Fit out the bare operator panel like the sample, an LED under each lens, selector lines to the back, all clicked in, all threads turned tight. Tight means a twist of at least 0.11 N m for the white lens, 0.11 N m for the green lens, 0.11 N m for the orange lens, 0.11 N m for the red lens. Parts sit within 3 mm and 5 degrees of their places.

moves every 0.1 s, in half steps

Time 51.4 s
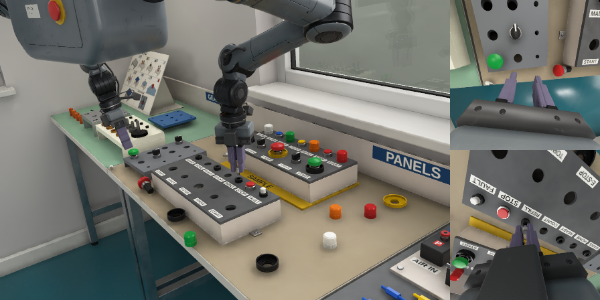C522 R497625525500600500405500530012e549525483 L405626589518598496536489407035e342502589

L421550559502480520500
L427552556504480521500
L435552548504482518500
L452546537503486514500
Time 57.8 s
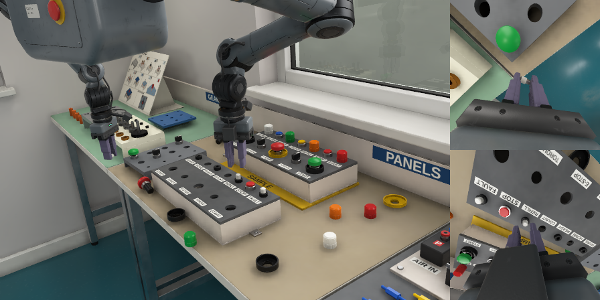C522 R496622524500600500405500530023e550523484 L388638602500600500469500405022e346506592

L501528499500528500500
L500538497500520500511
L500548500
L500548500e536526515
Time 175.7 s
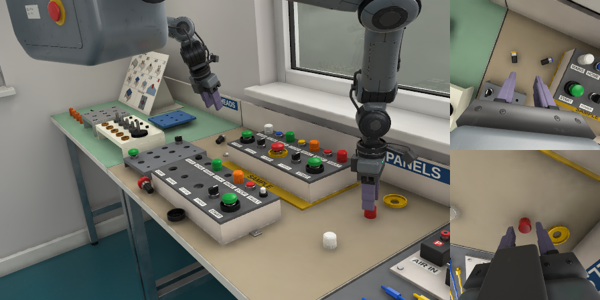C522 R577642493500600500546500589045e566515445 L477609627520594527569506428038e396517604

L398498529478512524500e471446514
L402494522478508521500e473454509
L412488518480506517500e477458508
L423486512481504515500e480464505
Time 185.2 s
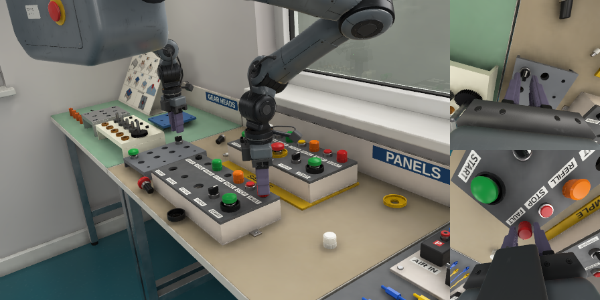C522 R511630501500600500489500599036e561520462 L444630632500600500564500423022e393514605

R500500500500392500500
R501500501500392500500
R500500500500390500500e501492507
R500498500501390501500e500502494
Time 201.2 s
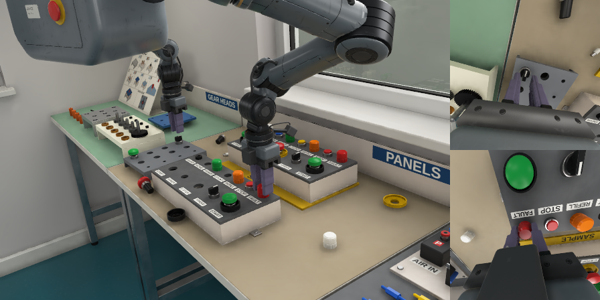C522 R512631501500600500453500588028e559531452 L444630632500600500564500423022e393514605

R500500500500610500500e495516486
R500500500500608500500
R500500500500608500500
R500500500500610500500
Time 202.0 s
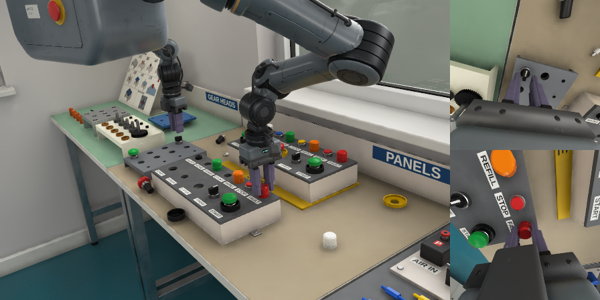C522 R511631501500600500592500539028e555539446 L444630632500600500564500423022e393514605

R500500500500610500500e500502500
R500500500500612500500
R500500503500610500500e496508496
R501500501500600500500
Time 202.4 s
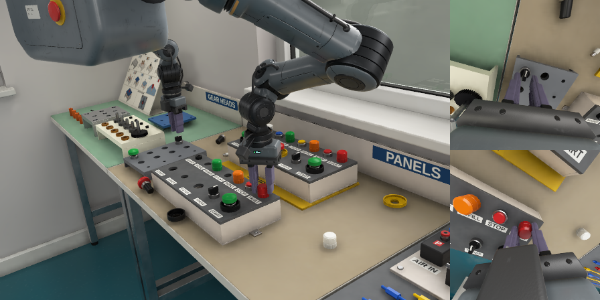C522 R511631501500600500591500459029e554541445 L444630632500600500564500423022e393514605

R500500500500584500500
R499500499500550500500
hold
hold
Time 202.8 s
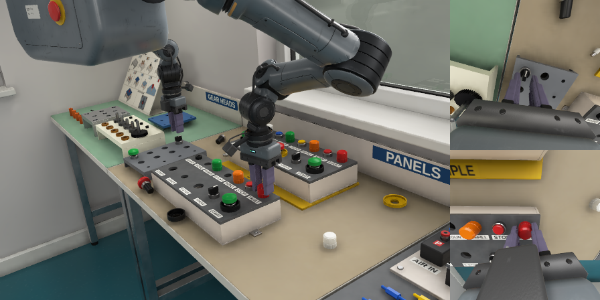C522 R511631501500600500569500428028e553542444 L444630632500600500564500423022e393514605

R500500500500502500510
hold
hold
hold
hold
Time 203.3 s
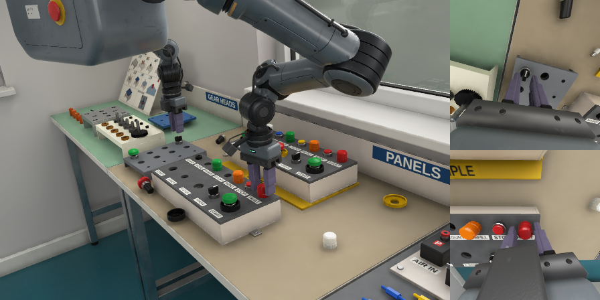C522 R511631501500600500569500427038e553542444 L444630632500600500564500423022e393514605

hold
hold
hold
R500490500e507490507 L499506499500508500500
R500478500e514480512 L497514497500514500500
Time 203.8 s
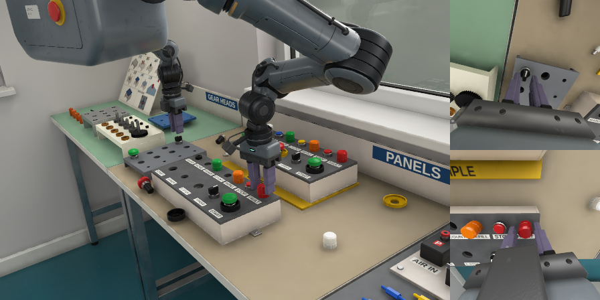C522 R511629501500600500568500427038e554542444 L443631632500600500561500421022e393514605

R501466499e517470515 L500528497500510500500
R500458500e519464517 L500536497500504500478
R500462500e517468517 L499528499
R499474499e512478513 L499514501
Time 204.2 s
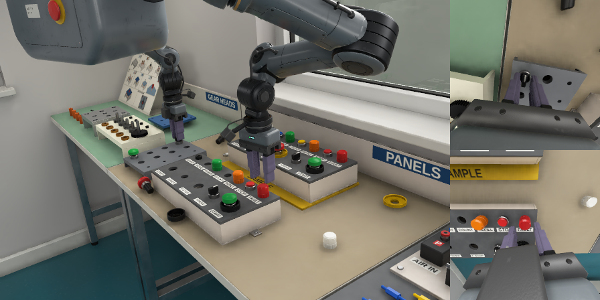C522 R511621501501600500568500427038e558535447 L444637631500600500558500419022e396517604

R500486500e507488507
hold
R500500500
L500500500
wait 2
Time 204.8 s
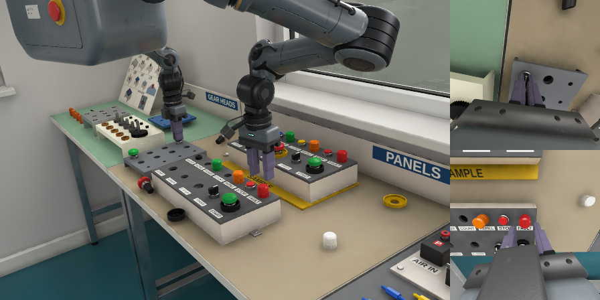C522 R511620501500600500568500427038e559533448 L443638631500600500559500419008e396518604

L500478500
L500454500
L500434497
L503428486
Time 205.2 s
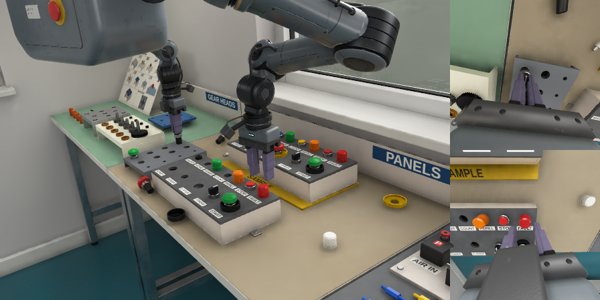C522 R511620501500600500568500427038e558533448 L443629631500600500558500419008e392513605

L507432458
L511440431500502500500
L513454413e477474502
L515466406499502501500
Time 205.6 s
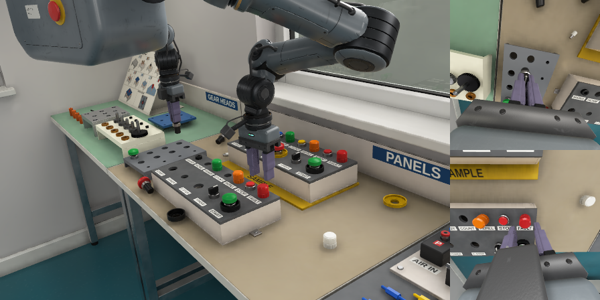C522 R511620501500600500568500427038e558533448 L446616618500600501558500418008e385506606

L515476403
L514484401
L515490400499502499500
L515492400
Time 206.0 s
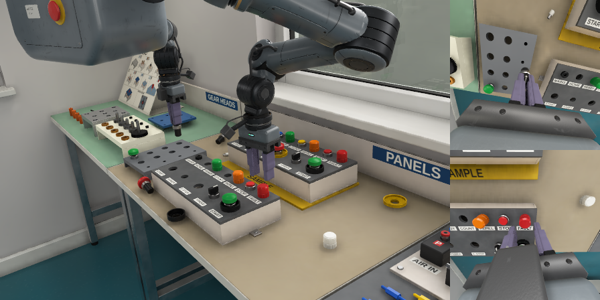C522 R511620501500600500568500427038e558533448 L448612599500600500557500418008e386506606

L515496400499502501500
L516500399499502501500e548510501
L516504399500502500500
L515506400500502500500
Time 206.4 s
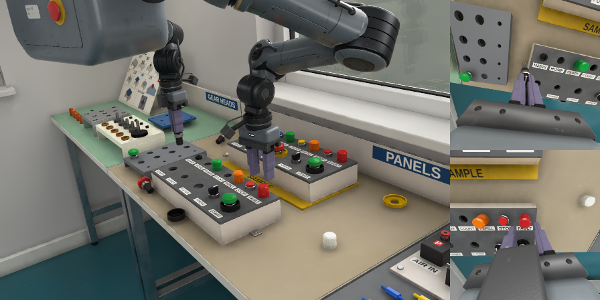C522 R512620501500600500568500427038e558533448 L452611577500600500556500417008e395509606

L515512400
L516516401500502500500
L515522406
L513526413499502501500
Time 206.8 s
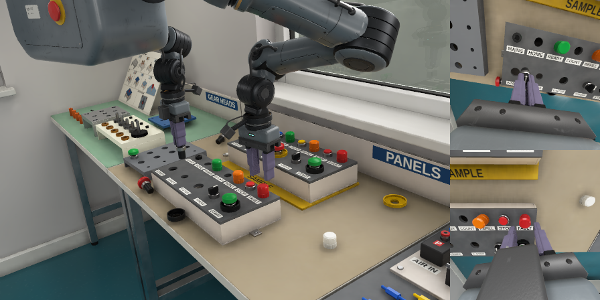C522 R511620501500600500568500427038e558533448 L455614555500600500555500416008e410517602

L509528431
L507526452
L502516476
L502506493
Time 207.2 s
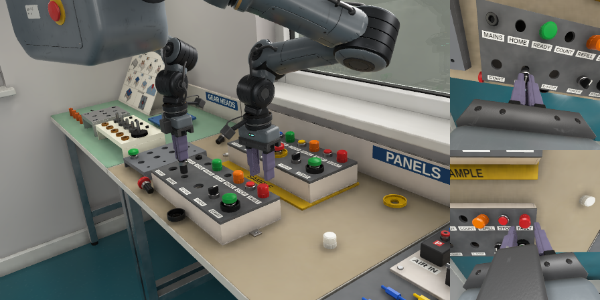C522 R512620501500600500568500427038e558533448 L457620541499600500554500416008e419524598

hold
hold
L500498500
hold
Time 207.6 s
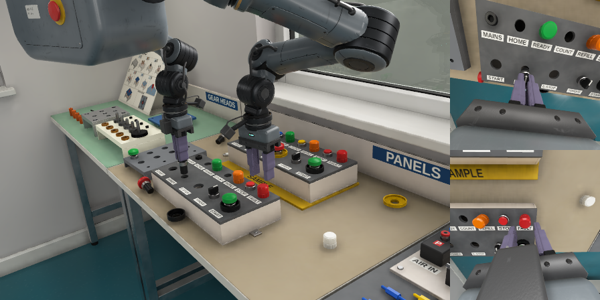C522 R511620501500600500568500427038e558533448 L457620541499600500554500416008e419524598

L500500500
L499508499500502497500
L499514499
L497518500
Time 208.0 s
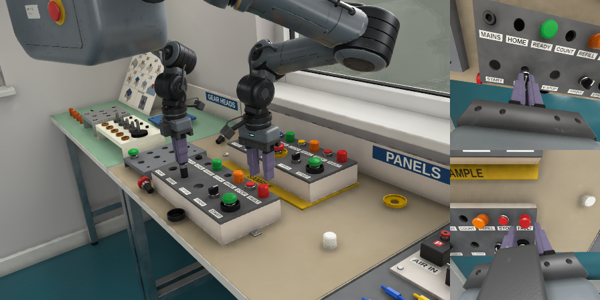C522 R511620501500600500568500427038e558533448 L457622541500600500553499415008e418525597

L499518501
L500518500
L500520500
L500520500
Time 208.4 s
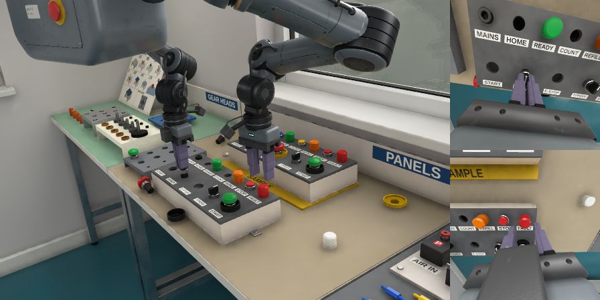C522 R511620501500600500568500427038e558533448 L457626541500600500553499415008e418527597

L500520500
L500520500
L500520500
L500520500e506506494
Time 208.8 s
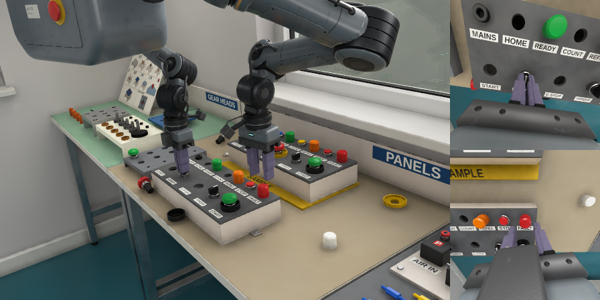C522 R511620501500600500568500427038e558533448 L457630541500600499553499415008e417529596

L500528500
hold
hold
L500512500
L500498500
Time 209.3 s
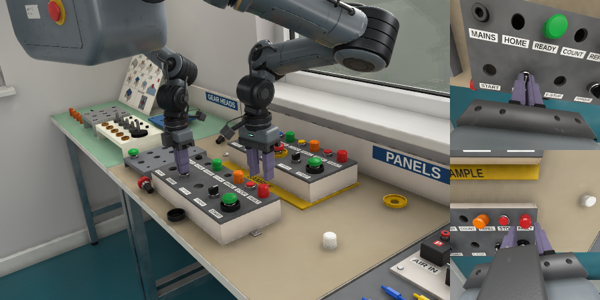C522 R511620501500600500568500427038e558533448 L457630541500600499553499415008e418528596

L500494500
hold
hold
hold
hold
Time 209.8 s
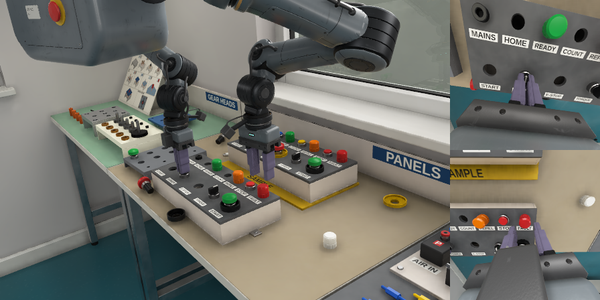C522 R512620501500600500568500427038e559533448 L457630541500600499553499415008e418528596

L500496500500498500510
L500498500
hold
hold
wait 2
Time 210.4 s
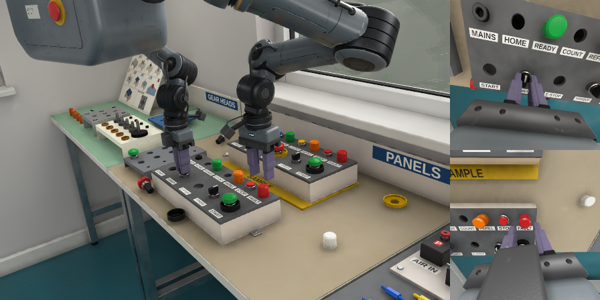C522 R511620501500600500568500427038e559533448 L457629541500600499554499416018e418528596

hold
hold
L500482500
L499462496500500500540
L496458470500502500540
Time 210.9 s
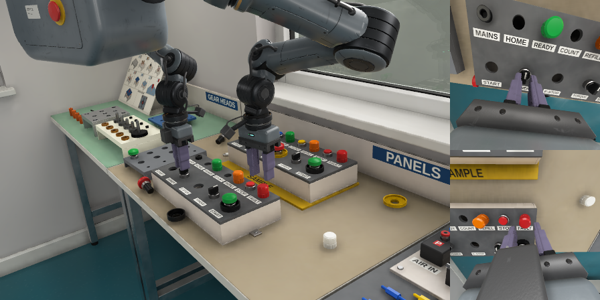C522 R511620501500600500568500427038e559533448 L457625540500600499554499416018e418527597

L490470440500502500540
L486492416500500500540e560520465
L485512409501500501540e580518454
L485526415501500501536e572526445
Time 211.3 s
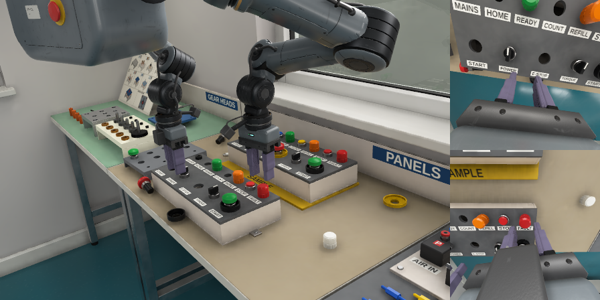C522 R511620501500600500568500427038e559533448 L454623524500600500553500415043e431529590

L488534423e548540446
L489536442e526542455
L492532463e513532468
L498518483
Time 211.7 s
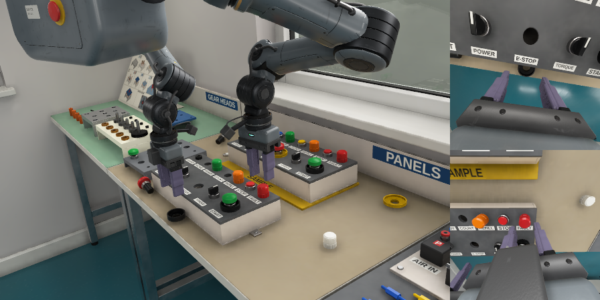C522 R511620500500600500568500427038e559533448 L452629512500600500554500416064e438537580

L500506494
L500500500
hold
hold
hold
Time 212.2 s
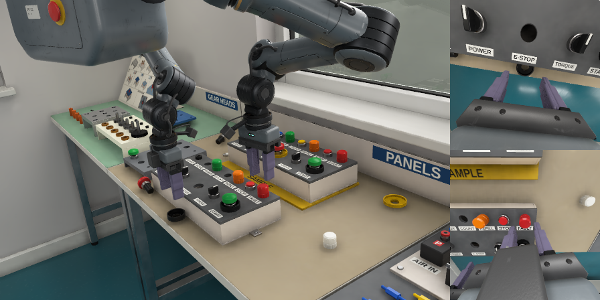C522 R511620501500600500568500427038e559533448 L452631510500600500553500415065e438538579

L501516501
L501534501
L500550500
L500558497
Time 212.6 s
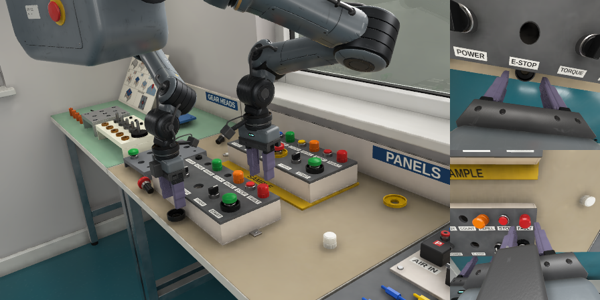C522 R511620501500600500568500427038e559533448 L452639510500600500554500416065e437541578

L500556500
L500548500500500497460
L500532500499500499460
L500514500500500500460
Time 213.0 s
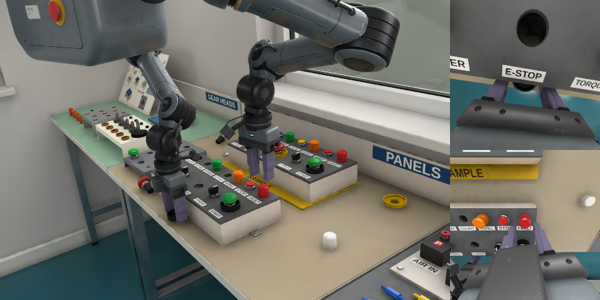C522 R511620501500600500568500427038e559533448 L452648510500600500553500415055e434545576

L500504500500500500460
L500502500500500500460
L500502500500500500490
L500502500500500500490
L500502500500500500490
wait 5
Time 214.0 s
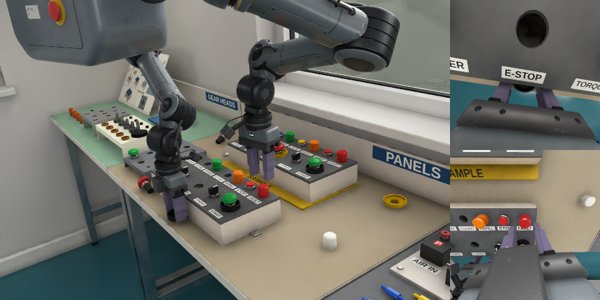C522 R511620501500600500568500427038e559533448 L452648510500600500553500415049e434545576

L500476500
L500450500
L500436500e515472513
L500432500
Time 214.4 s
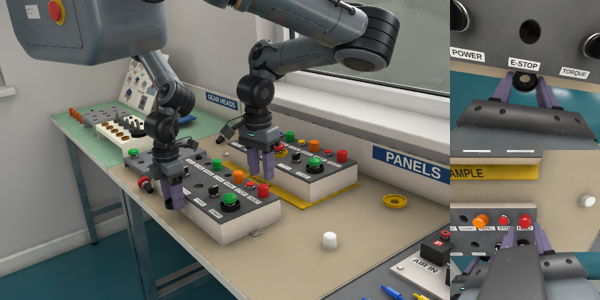C522 R511620501500600500568500427038e559533448 L452637510500600500553500415049e436542578

L501426501
L500424508e531450515
L495426538e520426536
L493434571e483422560
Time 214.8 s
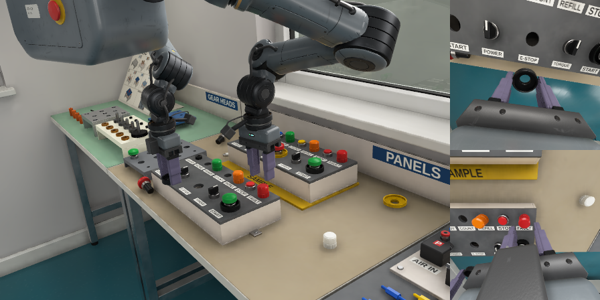C522 R512620500500600500568500427038e558533448 L452621516501600500553500415049e440530583

L488456595e440436574
L486478602e409452573
L488498606e390468564
L488514606
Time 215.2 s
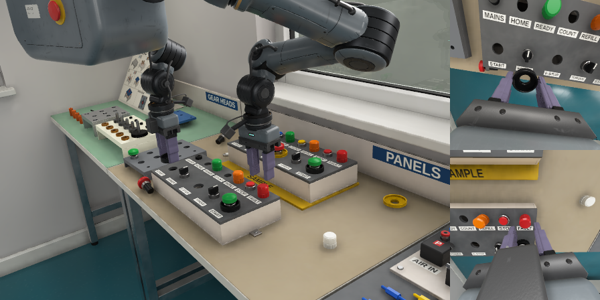C522 R512620501500600500568500427038e558533448 L449617538500600500553500415049e422519598

L489532602
L491546589
L493552565
L495546541
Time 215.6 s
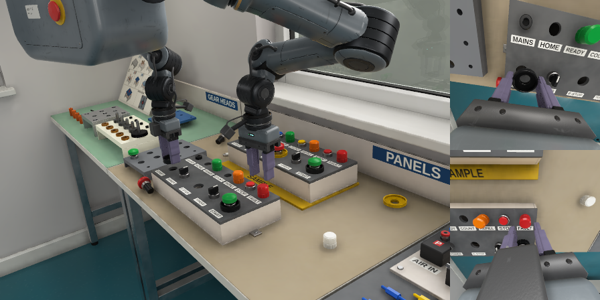C522 R511620501500600500568500427038e559533448 L447627556500600500553500415049e405518603

L498526518
L500508506
hold
hold
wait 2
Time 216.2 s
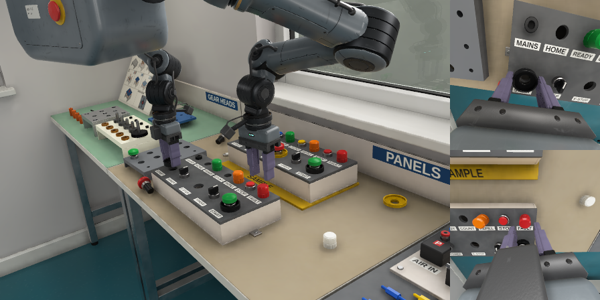C522 R511620501500600500568500427038e558533448 L447629557500600500553500415049e404519603

L501506499
L500514497501500499500
L499516499
L500514500
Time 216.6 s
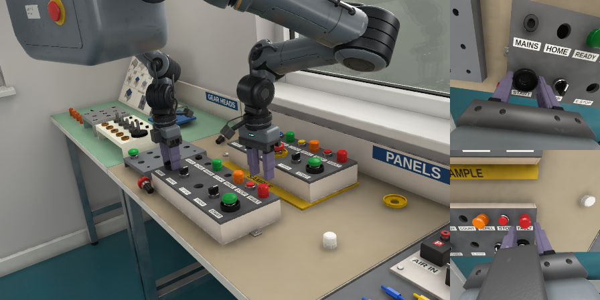C522 R511620501500600500568500427038e558533448 L447632557501600501553500415049e404520602

L500510500
L500508500
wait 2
L500500500500500500510
hold
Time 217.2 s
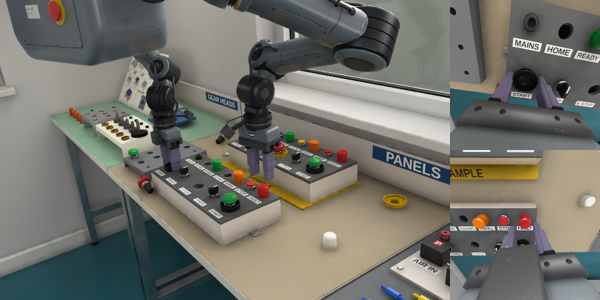C522 R511620501500600500568500427038e558533448 L447633557501600500553500415049e404521602

hold
hold
hold
hold
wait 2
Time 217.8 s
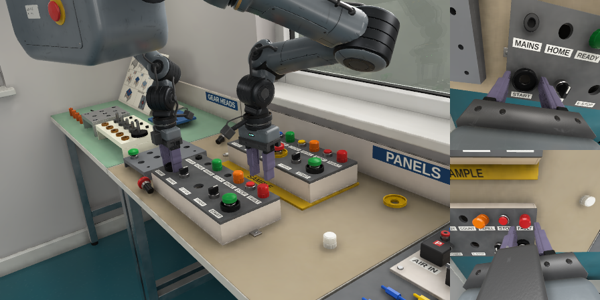C522 R511620501500600500568500427038e558533448 L447633557501600501553500415059e404521602

L499474501
L494452508500500500492
L472450535e456454517
L449460563
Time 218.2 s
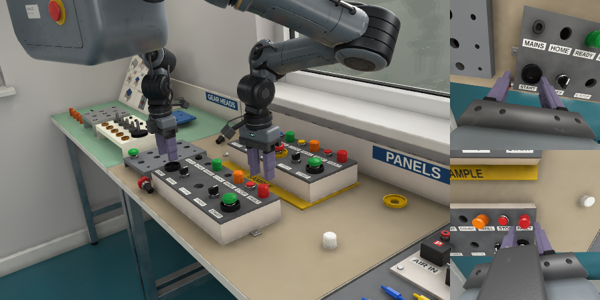C522 R512620501500600500568500427038e559533448 L443624562501600501553500415059e399515604

L435474576
L430486580
L432494582
L432500585e397482479
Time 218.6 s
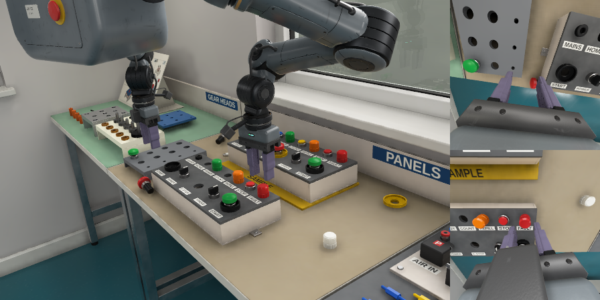C522 R511620501500600500568500427038e558533448 L428621580501600500553500415051e376507604

L430506586e407486475
L432512582499498501500
L435520579
L439528575500500500500
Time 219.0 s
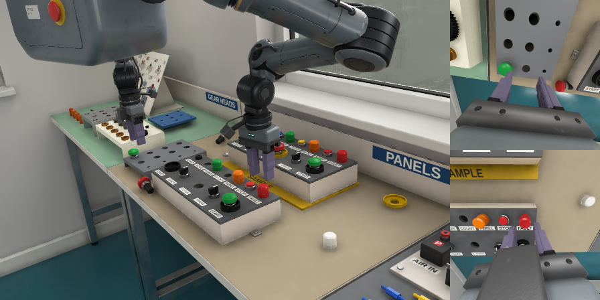C522 R511620501500600500568500427038e559533448 L415624596500600500554499416051e359504599

L449532560
L465530542
L484518521
hold
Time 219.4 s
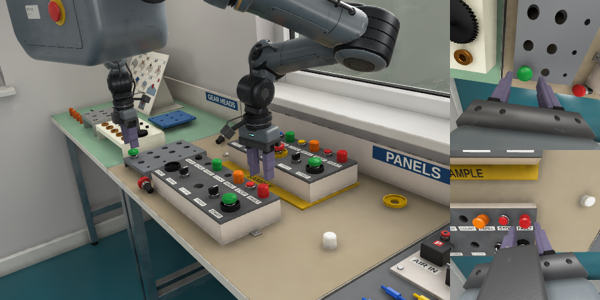C522 R511620501500600500568500427038e559533448 L406630605500600500554499416051e356505598

hold
hold
hold
L501510501
L501520501
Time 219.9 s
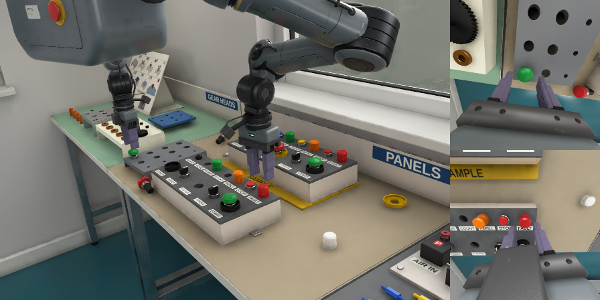C522 R511620501500600500568500427038e559533448 L407631606500600500554500416051e357505598

L500530500
L500532500500500500460
L500524500500500500460
L500514500500500500460
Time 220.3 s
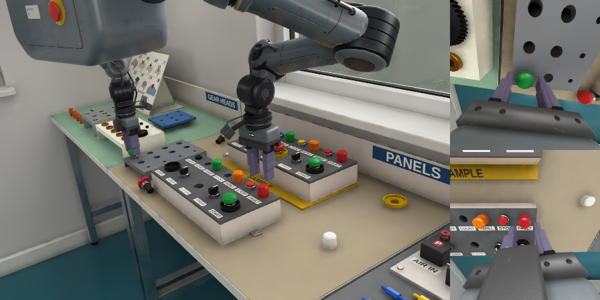C522 R512620501500600500568500427038e559533448 L407637606500600500554500416041e360508599

L500506500501500501460
L500502500500500500465
L500502500500500500500
hold
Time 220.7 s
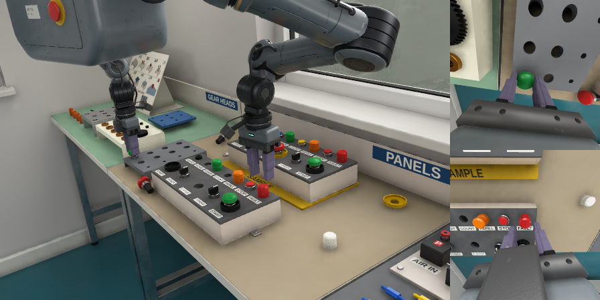C522 R511620501500600500568500427038e559533448 L407637606500600500554500416034e361509599

hold
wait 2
L500480500
L500456500
L500436500
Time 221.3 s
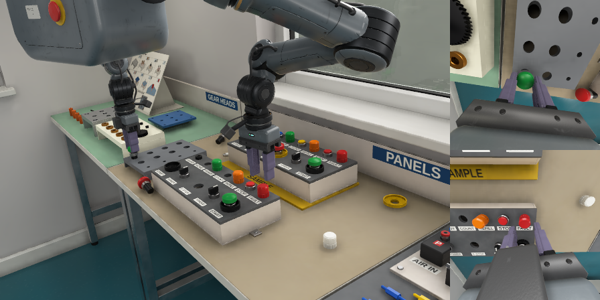C522 R512620501500600500568500427038e559533448 L407633606500600500554500416034e358507598

L503424494
L516420479
L531420462
L545432446
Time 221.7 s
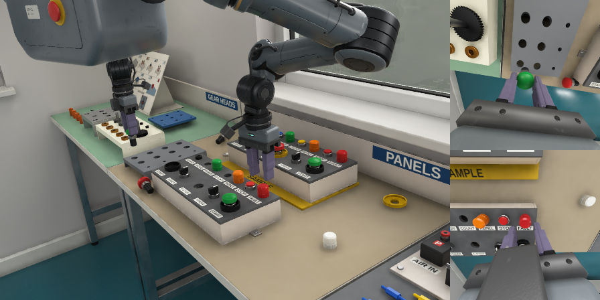C522 R511620501500600500568500427038e559533448 L410615601500600500554500416034e351501596

L554450435
L562464426
L565476424e571502531
L564488422
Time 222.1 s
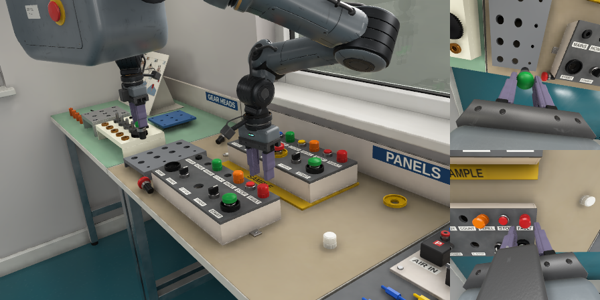C522 R511620501500600500568500427038e559533448 L423607586500600500554500416034e361501600

L565496421
L564508419
L564518422
L560530426e610534508
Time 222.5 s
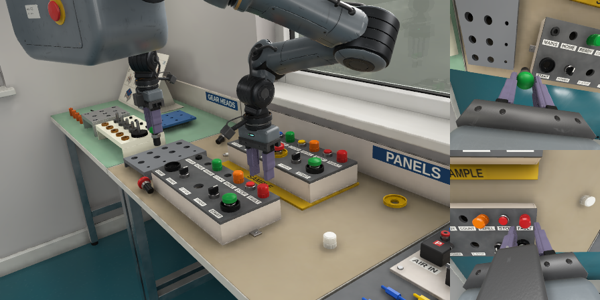C522 R511620501500600500568500427038e558533448 L435607571500600500554500416034e383506606

L554538435
L541540453
L526536467
L512522483
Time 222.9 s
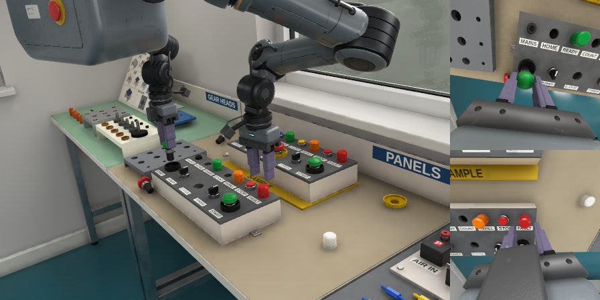C522 R512620501500600500568500427038e558533448 L447616557500600500554500416034e400514605

hold
hold
hold
hold
